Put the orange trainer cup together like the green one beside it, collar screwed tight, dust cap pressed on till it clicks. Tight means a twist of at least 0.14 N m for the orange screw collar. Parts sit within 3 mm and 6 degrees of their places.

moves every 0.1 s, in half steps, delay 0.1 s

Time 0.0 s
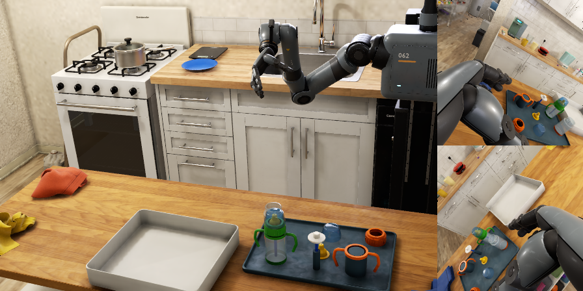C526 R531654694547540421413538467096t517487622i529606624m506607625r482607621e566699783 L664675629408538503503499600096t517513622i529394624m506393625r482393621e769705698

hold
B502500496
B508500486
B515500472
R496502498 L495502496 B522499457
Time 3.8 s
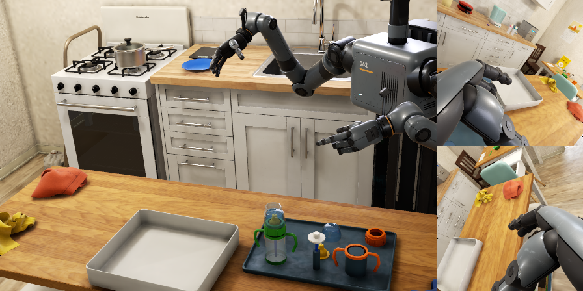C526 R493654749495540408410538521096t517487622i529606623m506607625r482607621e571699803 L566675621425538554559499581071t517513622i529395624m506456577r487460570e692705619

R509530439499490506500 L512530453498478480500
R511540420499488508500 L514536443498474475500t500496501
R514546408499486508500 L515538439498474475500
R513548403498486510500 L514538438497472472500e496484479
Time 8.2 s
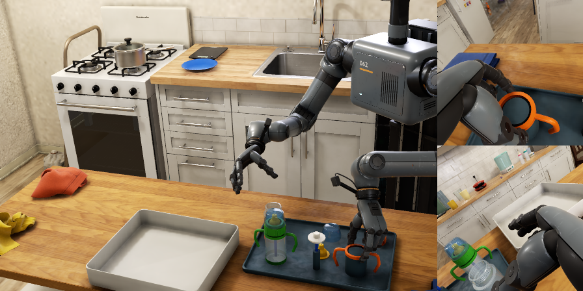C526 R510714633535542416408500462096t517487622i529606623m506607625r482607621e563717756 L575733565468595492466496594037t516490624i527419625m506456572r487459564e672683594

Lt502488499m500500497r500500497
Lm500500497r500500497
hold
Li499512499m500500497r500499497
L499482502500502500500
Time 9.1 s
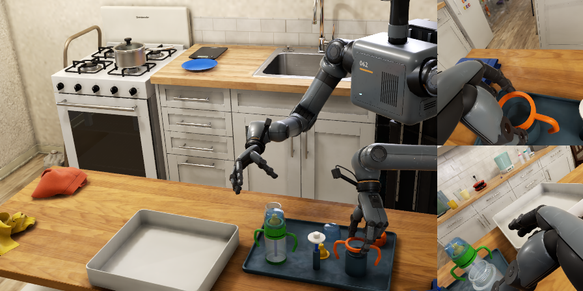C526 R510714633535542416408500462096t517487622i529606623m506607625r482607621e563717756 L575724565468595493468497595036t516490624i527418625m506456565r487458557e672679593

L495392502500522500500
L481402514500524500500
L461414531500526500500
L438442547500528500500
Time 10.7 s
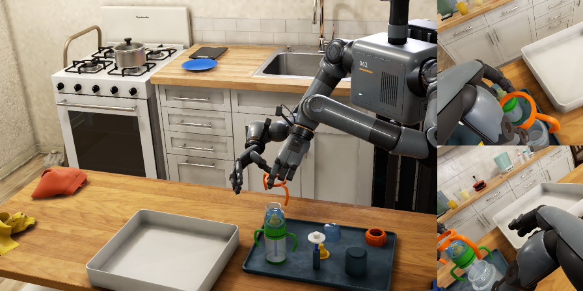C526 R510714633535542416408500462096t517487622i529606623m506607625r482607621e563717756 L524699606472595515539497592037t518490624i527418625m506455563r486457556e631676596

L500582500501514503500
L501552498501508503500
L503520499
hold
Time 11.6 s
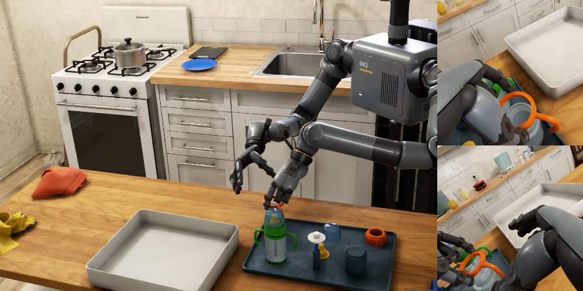C526 R510714633535542416408500462096t517487622i529606623m506607625r482607621e563717756 L523716607473594518548497587037t518490624i527418625m506455563r486457556e635683597

L501498498
hold
hold
L498514506
L493528510499500497500
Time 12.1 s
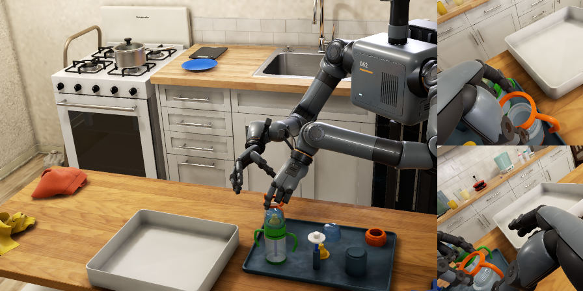C526 R510714633535542416408500462096t517487622i529606623m506607625r482607621e563717756 L523716606473594518548497587037t518490624i527418625m506455563r486457556e635683597

L494534508
L498534504
L503530499
L503524499
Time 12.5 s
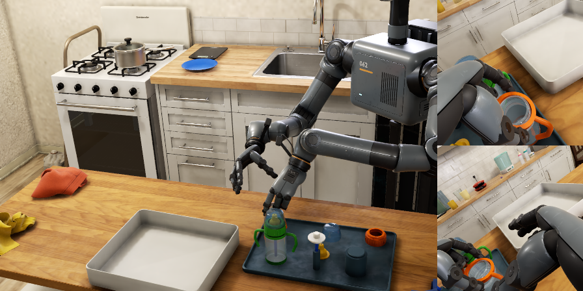C526 R510713633535542416408500462096t517487622i529606623m506607625r482607621e563717756 L522722608474595518548497587037t518490624i527419625m506455563r486457556e634685598

L501524498t500488499
hold
L498510499t500488498i499512498
Lt500488498i499512498
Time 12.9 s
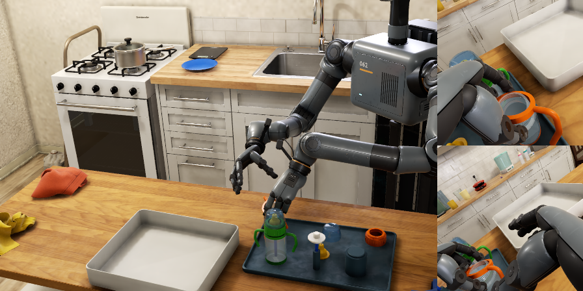C526 R510714633535542416408500462096t517487622i529606623m506607625r482607621e563717756 L522725608474595518548497587031t518486624i526422625m506455563r486457556e635686599

Lt500491499i499509499
L500502500t500497500i500503500
L500500500t500501500i500499500
L500500500t500502500i500498500
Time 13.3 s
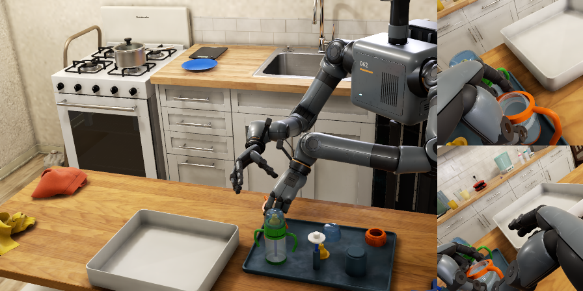C526 R510713633535542416408500462096t517487622i529606623m506607625r482607621e563717756 L522725608474595518548497587031t517486623i526422625m506455563r486457556e635686599

L500498500t500502500i500498500
Lt500503500i500498500
Lt500506500i500494500m500500502r500501502
Lt500511500i501489500m500501506r500501505
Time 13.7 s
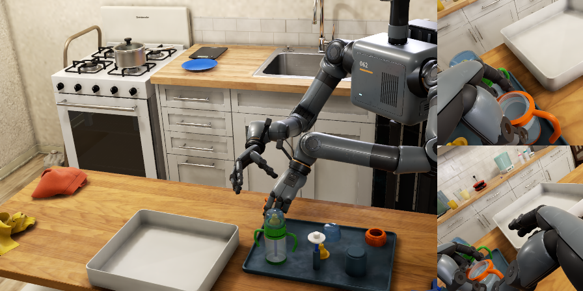C526 R510714633535542416408500462096t517487622i529606623m506607625r482607621e563717756 L522724608474595518548497587036t517489623i527419625m506455563r486457556e635685599

Lm500500506r500501505
Lm500500506r500501505
Lm500500505r500501505
Lm500501505r500501505
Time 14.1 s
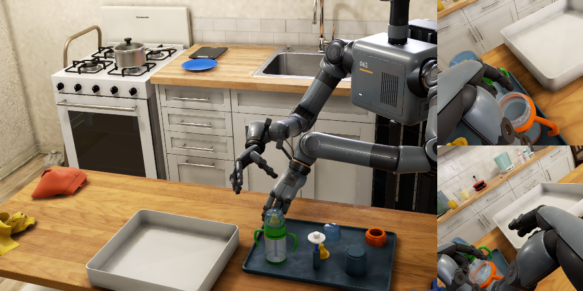C526 R510714633535542416408500462096t517487622i529606623m506607625r482607621e563717756 L522724608474595518548497587051t517499623i528409625m506456571r487459562e635685599

hold
L500492500
L500482500
L500470500
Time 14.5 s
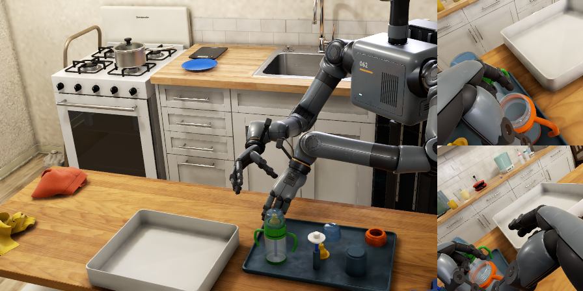C526 R510714633535542416408500462096t517487622i529606623m506607625r482607621e563717756 L522723608474595518548497587051t517500623i528408625m506456575r487460566e635685599

L500462500e496492498
L500468500
hold
hold
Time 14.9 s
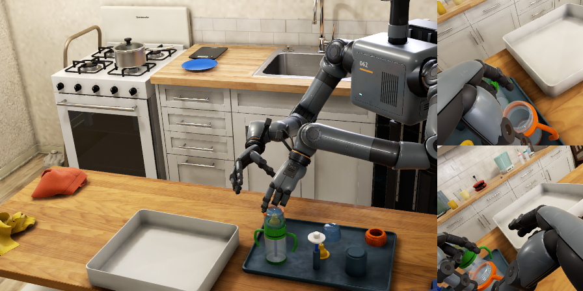C526 R510714633535542416408500462096t517487622i529606623m506607625r482607621e563717756 L522717608474595518548497587051t517500623i528408625m506456575r487460566e634683598

L500500500
Lt500498500i500501500
R503514493t500506502i499494501m500494500r501494500 L500482500502496501500t500492500i500506500
R508536482t500511502i499489501m500488500r501488500 L500454500503492503500t500487500i499512500
R513554471t500511501i499493501m500489500r501489500 L503426497502484505500t500487500i499512500
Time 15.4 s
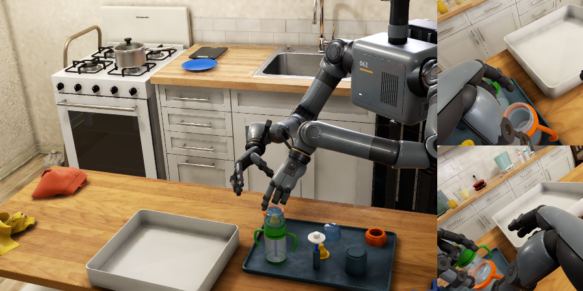C526 R510716632535542416408500462095t517490623i529601625m506603625r482603621e563717756 L522714608473595518547496588044t517495623i527412625m506456575r487460567e634683598

R515564465t500504500i500495500m500495500r500496500 L509410493503476508500t500488500i499512500e487476494
R517564460t500499500i500499500r500498500 L523418477505472509500t500491500i499512500
R521560452t500503501i500496500m500498500 L543446455505470509500t500493500i500505500
R523550447t500502500i500499500m500499500e514504458 L559474434505468509500t500494500i500505500
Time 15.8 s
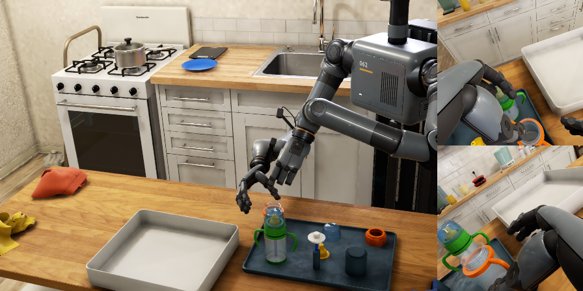C526 R513729624535542416408500461081t517497624i528595625m506595625r483595621e567719750 L526697604464592515531496595022t517481623i526428625m506456575r487460567e633678596

R526538446t500503500i500499500e505498459 L567494425507470509500t500501500i500504499
R521526450t500507500i500496500m500498500e507496459 L569510421507470509500t500497499i499510498m500500498r500500498
R517520460t500500499i500501500m500499500 L568518423505470509500t500498500i500501500m500499500r500500501
R511512474 L567528426503472508500t500497500i500501500m500499500r500501500e571510496
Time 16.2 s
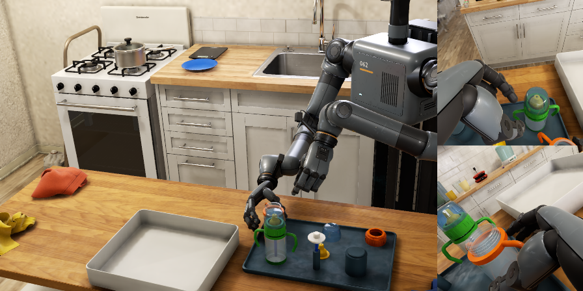C526 R518737612535542416408500461073t517503624i528591625m506593625r483594621e569719741 L540697588455589510508493599015t517477623i525436624m506456574r487460566e647678592

Ri500502500m500501500 L566538428503472508500t499500501i500496501m500500501r500500501e569514502
Rt500498500 L558544436504474506500t500499500i500501500
L550540445504478506500i500498500
L533528464502484505500
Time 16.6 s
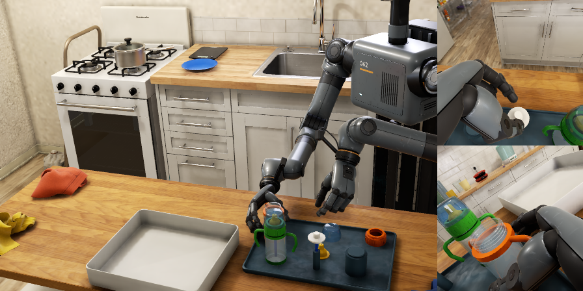C526 R519738610535543416408500462077t517500623i528594625m506594625r483594621e570719737 L553704573448586504489489599014t517476623i525434625m506456575r487460567e661680592

L515514485
Lt500501500
hold
hold
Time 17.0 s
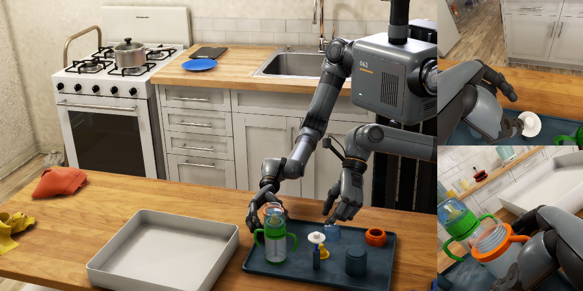C526 R519738610535543416408500462078t517499623i528594625m506594625r483594621e570719737 L556707569447585501484488598015t517475623i525432624m506456575r487460567e666680592

hold
Rt500504500i500498500m500497500r500497500 L490520502t500497500i500501500
R500500500t500506500i500496500m500495500r500495500 L480542502t500496500i500503500
Ri500496500m500495500r500495500 L477550503t500496500
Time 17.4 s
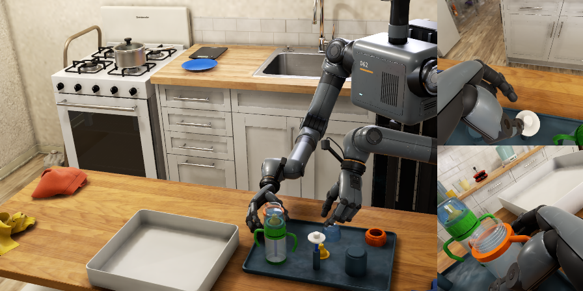C526 R519738611535543416408500462074t517501623i528592625m506592625r483592621e570719737 L554710569447585501484489598013t517474623i525433624m506456575r487460567e665681592

Rt500505500i500496500m500495500r500495500 L480546502i500503500
Rt500505500i500496500m500495500r500495500 L484540502t500498500e485522509
Rt500505500i500496500m500495500r500495500 L488528502t500500501i500500501
Rt500505500i500496500m500495500r500495500 L493516501t500499500i500501500
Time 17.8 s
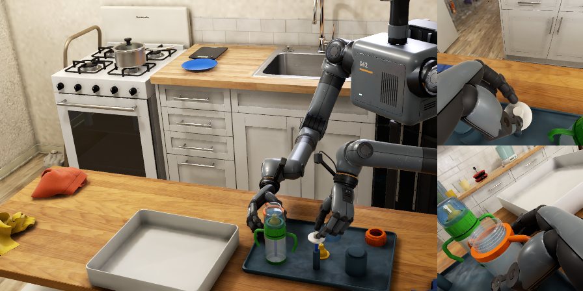C526 R519739610535543416408500462062t517508623i527587625m506586625r484586621e570719737 L550719570447585502484488598009t517471623i525436624m506456575r487460567e662685594

Rt500505500i500496500m500495500r500495500 Lt500493498i499507498m500500498r500500498
Rt500499500i500496500m500499500r500495500 Lt499500500i500501500m500500501r500501500
Rt500499500i500495500r500495500 Lm500500501r500500501
Ri500495500r500495500 Li500498501m500500501r500500501
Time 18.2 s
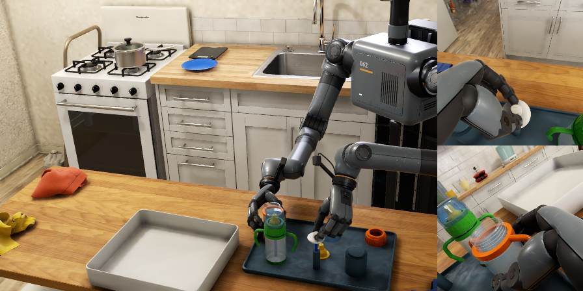C526 R519738611535542416408500462057t517509623i527582625m506583625r484580621e570719737 L549720570447585501484489598006t517470623i525438624m506456575r487460566e661686595

Rt500501500i500500499r500498500
Rt500507500i500499500m500498500 Li500504500
Rt501512500i500497500m500497500 L500500500i500505500
Rt501514499i500494500m500497499r500498500 Li500505500
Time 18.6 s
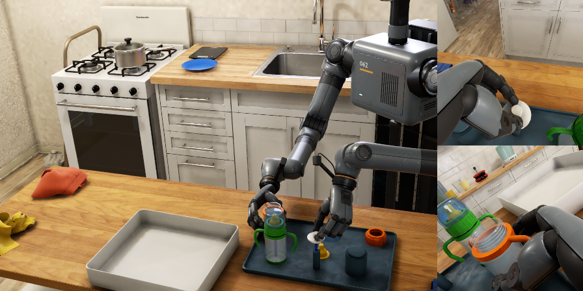C526 R519738611535543416408500462055t517510624i527581625m506582625r485577621e570719737 L549720570447585501484489598007t517471624i525439625m506456575r487460567e661686595

Rt500512499m500496499 Lt500497500i500501500
Rt500512499i499492499m500495499 Lt501492498i500504498m500500499r500500499
Lt501488497i499509497m500500497r500500497
Li499510496
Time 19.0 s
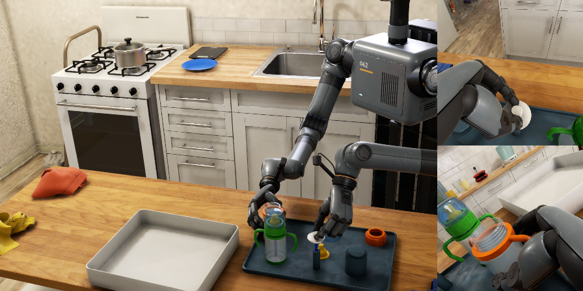C526 R519738610535543416408500462054t517511624i527581625m506582624r485577621e570719737 L549720570447585501484489598005t517470624i525440625m506456574r487460566e661686595

Lt501494499i500506498m500500497r500500497
Lt502496499i500505498m500500497r500500497
Lm500500497r500500497
Lt501495499m500500497r500500497
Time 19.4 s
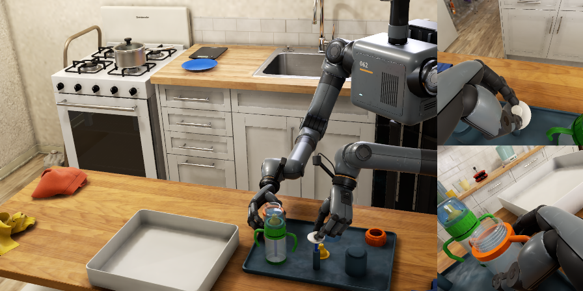C526 R519738610535543416408500462054t517511624i527580625m506582624r485577621e570719737 L549720570447585502484488598005t517470624i525441625m506456570r487460562e661686595

L500484500m500500497r500499498
L500458500
L500428500500502500500
L500410500
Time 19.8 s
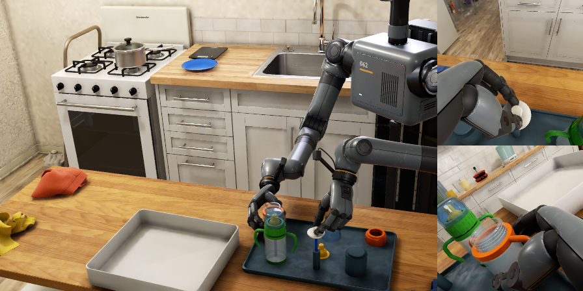C526 R519738610535543416408500462054t517511624i527580625m506582624r485577621e570719737 L549714570447585502485488598005t516470624i525441625m506456567r487459560e660685594

L495400507500502500500e481470488
L488396517500504500500e472472490
L475408537500506500500e457474493
L460422557500506500500e443472495
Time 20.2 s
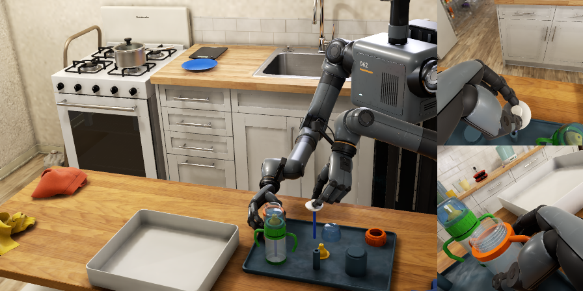C526 R519738610535543416408500462054t517511624i527580625m506582624r485577621e570719737 L548693572447585503487488598005t516470624i525441625m506456567r487459560e657678591

L449442572500506500500e436462496
L444456580500506500500e434452497
L443472586500506500500t501494499e431454503
L441486590500506500500r500499500e431462509
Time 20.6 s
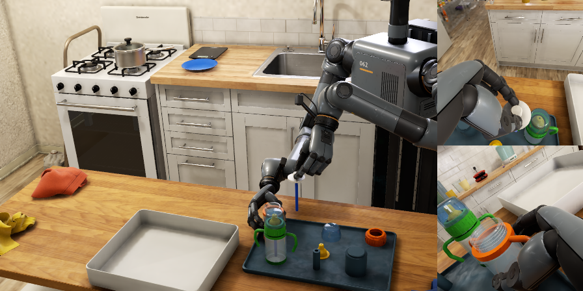C526 R519738610535543416408500462054t517511624i527580625m506582624r485577621e570719737 L537681588447585505491489599005t516470624i525441625m506456567r487459560e644670590

L442500588500506500500m500500499r500499499e435466513
L445514583500508500500e440476518
L459542559t502493498i500506498
L483580525502504501500t502495499i500505499
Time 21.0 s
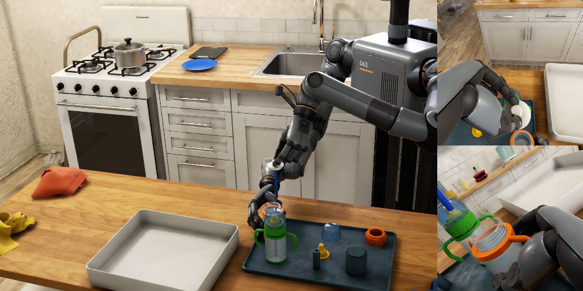C526 R519738611535542416408500462054t517511624i527580625m506582624r485577621e570719737 L525683607448585507496489599005t516469624i525440625m506456566r487458559e630663593

L498602504502504501500
L503604497
L503588499500502500500
L501572503500502500500m500500501
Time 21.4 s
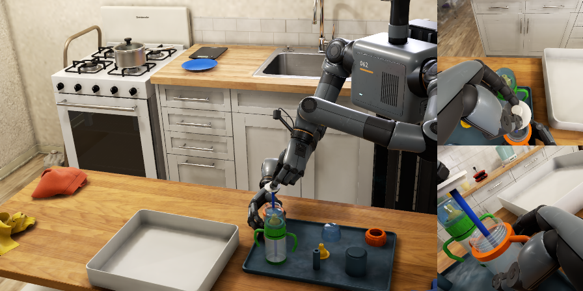C526 R519738610535543417408500462054t517511624i527580625m506582624r485577621e570719737 L524704608448585509498488599005t517470624i525440625m506456566r487458559e630670594

L499546502t501494498
L500520500t501495498
Lt501495499r500500501
hold
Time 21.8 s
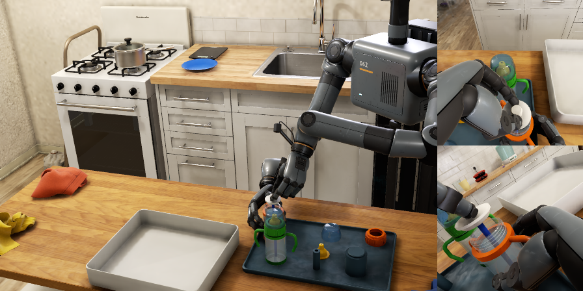C526 R519738610535543416408500462054t517511624i527580625m506582624r485577621e570719737 L524712608448585509499488599005t517469623i525440625m506456567r487458559e631674595

hold
L500508500
L498522499
L498528499e502518505
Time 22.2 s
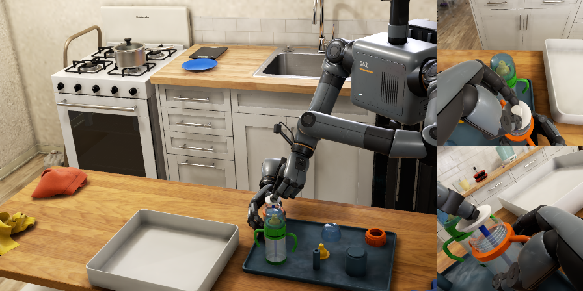C526 R519738610535543416408500462054t517511624i527580625m506582624r485577621e570719737 L524713608448585509499488599005t517470624i525440625m506456567r487458560e631674595

L498524499
L500514500
hold
hold
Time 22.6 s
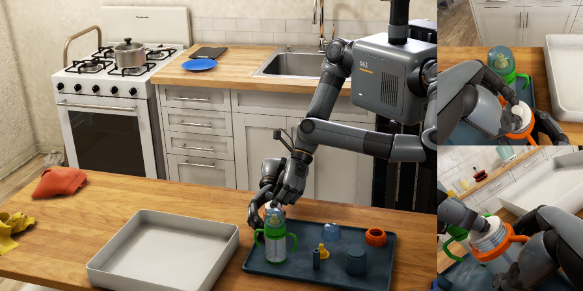C526 R519738610535543416408500462054t517511624i527580625m506582624r485577621e570719737 L523717608448585509499488599005t517470624i525440625m506456567r487458560e631677596

hold
hold
L500500500500494500500t501497499i500504499
L500500500500488500500t500499500i500501500
L499494502500490500500t500501500i500499500
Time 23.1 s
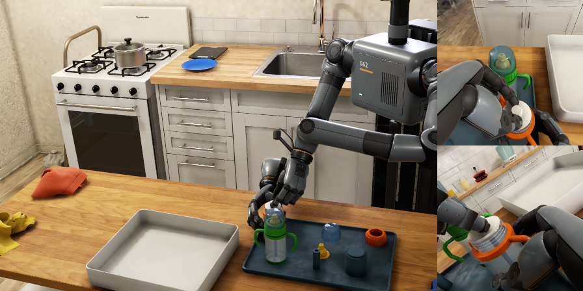C526 R519738610535543416408500462054t517511624i527580625m506582624r485577621e570719737 L524717608447585508496488599005t517470624i525440625m506456567r487458560e631677596

L499484502t500501500i500499500
L501464498500498500500t500502500i500498500
L509448493500498500500t500503500i500497500
L532442481500494500500t500506500i500493500m500500502r500501501
